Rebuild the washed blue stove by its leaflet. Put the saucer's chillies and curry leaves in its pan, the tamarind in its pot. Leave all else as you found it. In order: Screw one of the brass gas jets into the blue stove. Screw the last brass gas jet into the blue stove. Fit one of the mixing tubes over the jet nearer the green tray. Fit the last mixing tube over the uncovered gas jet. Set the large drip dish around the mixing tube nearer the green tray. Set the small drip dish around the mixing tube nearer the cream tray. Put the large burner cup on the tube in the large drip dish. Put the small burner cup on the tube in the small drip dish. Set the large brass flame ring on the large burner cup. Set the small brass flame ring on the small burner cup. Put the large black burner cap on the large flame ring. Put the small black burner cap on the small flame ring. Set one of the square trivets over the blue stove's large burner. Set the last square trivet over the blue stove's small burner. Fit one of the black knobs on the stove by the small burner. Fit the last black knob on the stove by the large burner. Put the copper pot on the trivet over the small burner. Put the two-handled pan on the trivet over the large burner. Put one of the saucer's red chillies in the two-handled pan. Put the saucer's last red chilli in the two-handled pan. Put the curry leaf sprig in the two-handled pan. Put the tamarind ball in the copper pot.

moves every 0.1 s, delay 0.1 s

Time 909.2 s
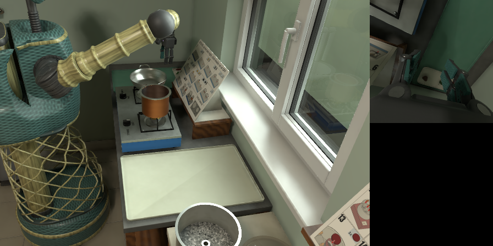C535 R488701709494599508463490592059e484613592

R520519555504497500500e502529548
R520519556503496500500e500532549
R520520555503496500500e497533550
R520521555504496500500e494534550
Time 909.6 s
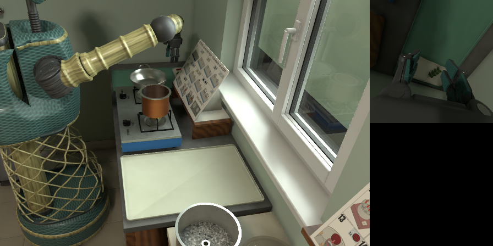C535 R495708730491599512458486590059e484622608

R520520556504497500500e490537551
R520520556504497499500e486539554
R520522554503496499500e481543556
R519524551503496499500
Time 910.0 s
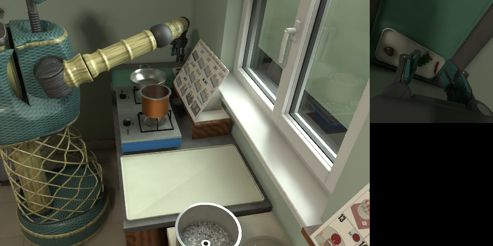C535 R504716754489598515454482587059e480638631

R515530540503498499500
R511535528502499499500
R507531514
R503523505
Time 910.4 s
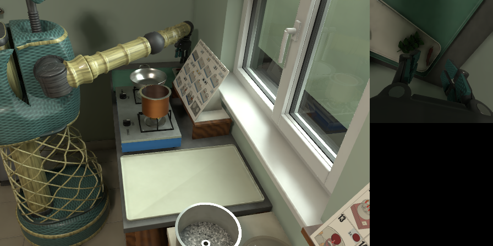C535 R510727772488598517450479584059e469656652

R502512500501500499500
hold
hold
hold
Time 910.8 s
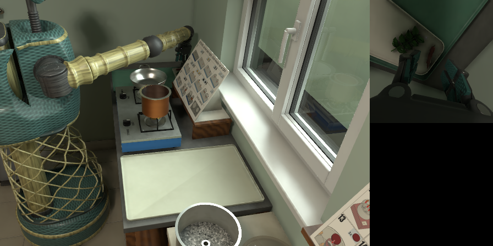C535 R511734773488598518450478584059e468661654

R500501499500500499465
R499503499
R498504499
R498505498
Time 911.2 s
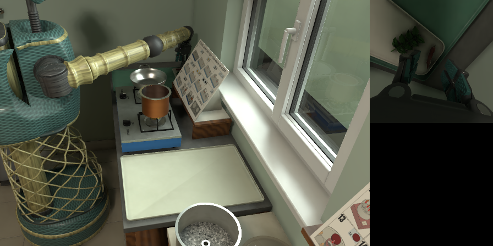C535 R510734773489598518450479584059e469660653

R499505498
R499505498
R498505500
R498506500
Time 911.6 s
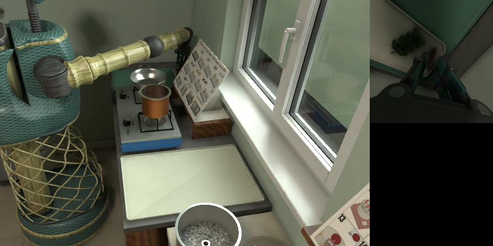C535 R510737772489598518450479584024e469661653

R498506500
R499505500
R499505501
R498505501
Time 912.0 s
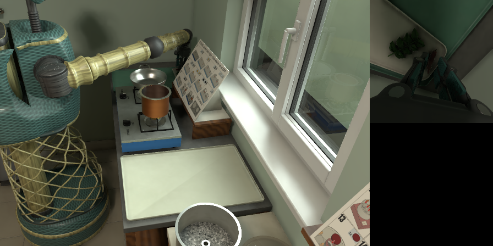C535 R509739772489598518450479584024e469662653

R498506501e501508500
R499506500e501506498
R500506500
R499504501
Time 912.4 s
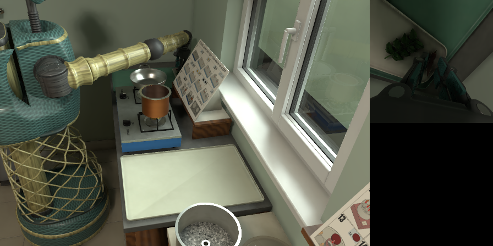C535 R509742772489598518450479584024e469664653

R498504501
R500504501
R501504500
R500504500
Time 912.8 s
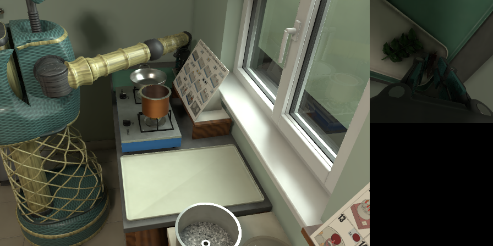C535 R509744773489598518450479584024e469665654

hold
hold
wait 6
R500500500500500500485
R500501500
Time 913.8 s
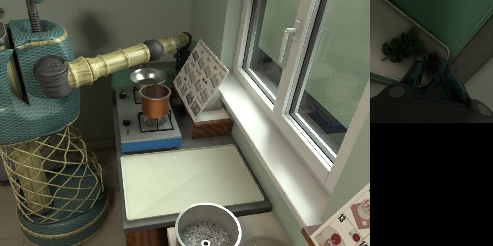C535 R509744773489598518450479584024e469665654

hold
hold
hold
R500493498
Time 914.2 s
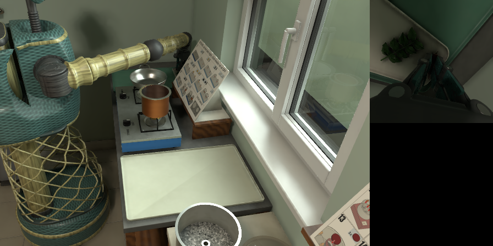C535 R509744773489598518450479584011e469666654

R501482495500500500496
R500466487
R497455478500502500500
R492452466500504500500e524452454
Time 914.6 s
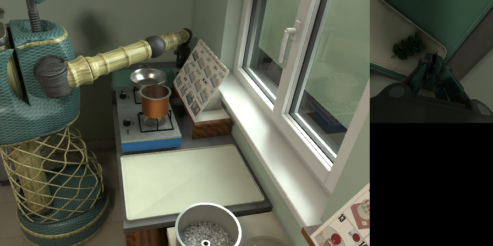C535 R508732768490598518451479584009e474654646

R485456457500505501500e525451445
R482459452500505501500e520450443
R480462451499505501500e514454445
R479463450499506501500e510457446
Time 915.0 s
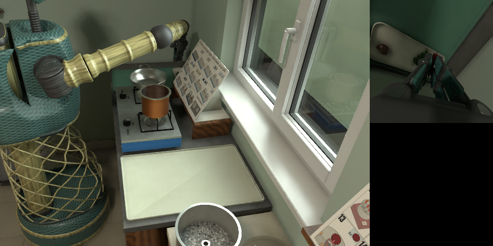C535 R502717751492598519456479587009e481637628

R479465450499506501500e506460447
R479467448499506501500e503462446
R478470446499507501500e500464445
R478473444499507501500e497467444
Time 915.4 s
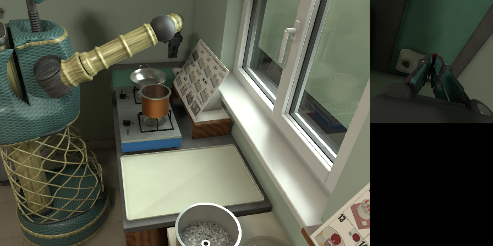C535 R493703729494598520465479591009e484619605

R478477444499507501500e495470445
R477480444499507501500e493474445
R476482442499507501500e491476443
R476485440499507501500e489479442
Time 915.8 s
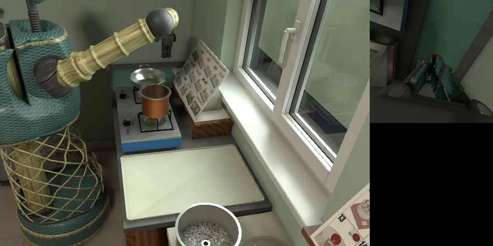C535 R484693705496598520475479595009e482606581

R477487441500507501500e488482443
R476490441499507501500e486485442
R476491441499507501500e484489443
R476491441499507501500e482492441
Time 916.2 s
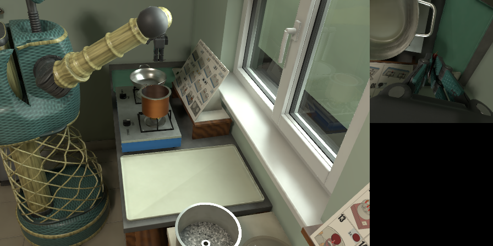C535 R474689680497598521485479597009e476598556

R477494441499508500500e481496441
R479504447499507500500e485502449
R482516456499505501500
R488527470499503501500
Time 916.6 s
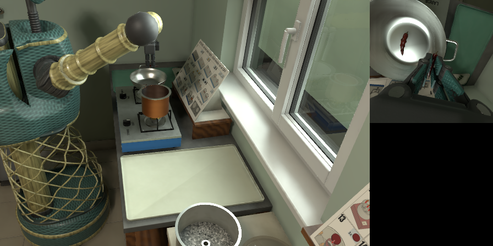C535 R464688656500598522495478598009e469596531

R493532483499502500500
R496529492e506508500
R498522497
R500512499
